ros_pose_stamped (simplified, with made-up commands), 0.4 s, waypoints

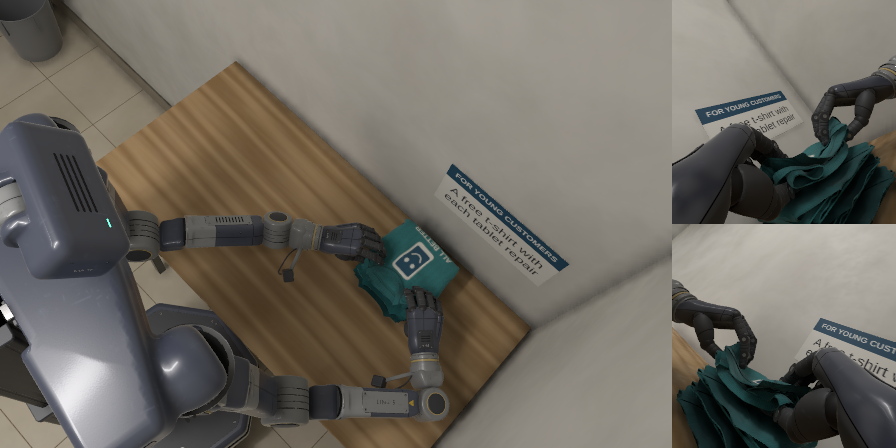R 550 -284 882, 48 66 -57, 34 46 82, 3, tips 17 42 122, 22 60 126, 5 60 125, -13 55 122, -28 55 109. L 544 -171 883, 55 -62 -56, -37 42 -83, 3, tips 16 -41 123, 21 -59 125, 4 -58 125, -13 -53 121, -27 -55 109. Base. Camera 96 -394 2163, 31 25 -92, 79 -61 10
right_pose: {position: {x: 0.5498, y: -0.2842, z: 0.8823}, orientation: {x: 0.274, y: 0.844, z: 0.439, w: 0.141}}
right_gripper: {position: 0.0026}
right_thumb: {thumb_x: 0.0167, thumb_y: 0.0422, thumb_z: 0.1222}
right_index: {index_x: 0.0223, index_y: 0.0600, index_z: 0.1255}
right_middle: {middle_x: 0.0047, middle_y: 0.0597, middle_z: 0.1250}
right_ring: {ring_x: -0.0128, ring_y: 0.0554, ring_z: 0.1221}
right_little: {little_x: -0.0277, little_y: 0.0555, little_z: 0.1094}
left_pose: {position: {x: 0.5445, y: -0.1709, z: 0.8830}, orientation: {x: -0.316, y: 0.824, z: -0.439, w: 0.168}}
left_gripper: {position: 0.0030}
left_thumb: {thumb_x: 0.0165, thumb_y: -0.0406, thumb_z: 0.1225}
left_index: {index_x: 0.0213, index_y: -0.0591, index_z: 0.1254}
left_middle: {middle_x: 0.0038, middle_y: -0.0580, middle_z: 0.1247}
left_ring: {ring_x: -0.0130, ring_y: -0.0534, ring_z: 0.1214}
left_little: {little_x: -0.0273, little_y: -0.0546, little_z: 0.1093}
base: {forward: 0.0000, left: 0.0000, turn_left: 0.000}

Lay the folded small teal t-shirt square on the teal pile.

right_pose: {position: {x: 0.5473, y: -0.2846, z: 0.8759}, orientation: {x: 0.275, y: 0.844, z: 0.439, w: 0.141}}
right_gripper: {position: 0.0000}
right_thumb: {thumb_x: 0.0185, thumb_y: 0.0653, thumb_z: 0.1110}
right_index: {index_x: 0.0203, index_y: 0.0422, index_z: 0.1185}
right_middle: {middle_x: 0.0043, middle_y: 0.0520, middle_z: 0.1214}
right_ring: {ring_x: -0.0122, ring_y: 0.0537, ring_z: 0.1220}
right_little: {little_x: -0.0276, little_y: 0.0558, little_z: 0.1094}
left_pose: {position: {x: 0.5421, y: -0.1711, z: 0.8765}, orientation: {x: -0.316, y: 0.825, z: -0.439, w: 0.167}}
left_gripper: {position: 0.0000}
left_thumb: {thumb_x: 0.0187, thumb_y: -0.0651, thumb_z: 0.1106}
left_index: {index_x: 0.0200, index_y: -0.0412, index_z: 0.1182}
left_middle: {middle_x: 0.0043, middle_y: -0.0506, middle_z: 0.1214}
left_ring: {ring_x: -0.0129, ring_y: -0.0529, ring_z: 0.1212}
left_little: {little_x: -0.0272, little_y: -0.0546, little_z: 0.1093}
